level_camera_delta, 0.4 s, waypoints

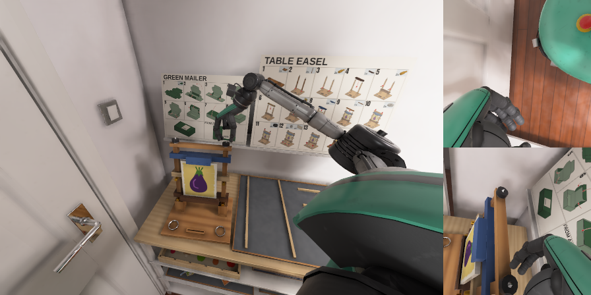R 19 275 509, 4 97 -23, -79 17 59, 34, tips 14 22 124, 24 71 125, 6 71 125, -10 40 66, -22 39 59. L -288 969 -306, 27 72 -64, 51 -67 -54, 25, tips 15 -27 124, 21 -67 126, 4 -66 125, -12 -68 122, -27 -70 109. Base. Head -36 31. Camera 1451, 1 53 85, 100 -1 0

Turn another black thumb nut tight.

R446458513500501500501t500500500i500500500m500500500l500500500 L500500500500500500501t500500500i500500499m500501500l500499500 E500500
